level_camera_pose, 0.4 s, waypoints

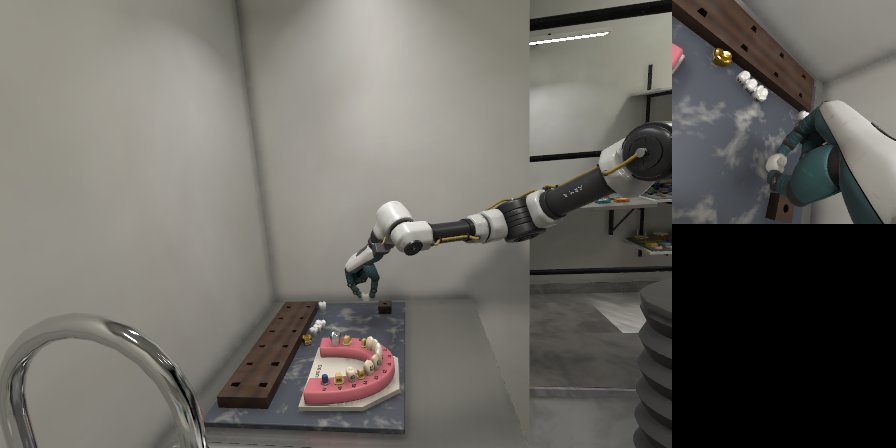R 40 383 984, 11 98 18, -93 4 36, 8, tips 15 30 124, 16 61 125, 7 45 63, -10 43 56, -22 41 51. Base. Camera 486, -2 19 98, 100 9 0
R510596496511598518407504536008t500500500i500500500m500500500r500500500l500500500 B500500500

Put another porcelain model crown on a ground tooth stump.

R507594479504597524400506493000t502514496i502488496l501499501
